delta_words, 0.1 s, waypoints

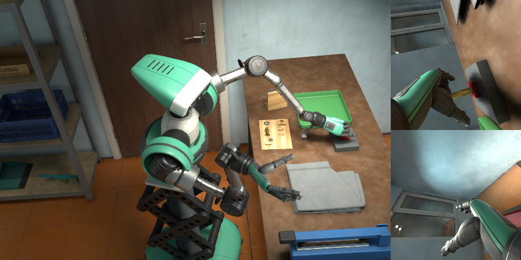R 192 1009 892, 98 -17 -3, 4 39 -92, 96, tips 15 -12 123, 21 106 124, 4 106 125, -13 107 122, -28 104 102. L 567 1487 1583, 69 51 51, -60 1 80, 70, tips 15 12 123, 15 -101 125, 6 -43 74, -10 -40 65, -22 -40 59. Base. Camera 1574, -7 67 74, 100 10 0

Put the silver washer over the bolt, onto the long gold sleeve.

R right 0 tipaway 0t500500500 L left 2 up 2 near 2 tipaway 0 close 8t500492501i499508500m500500499r500500501l500501501 B500500500
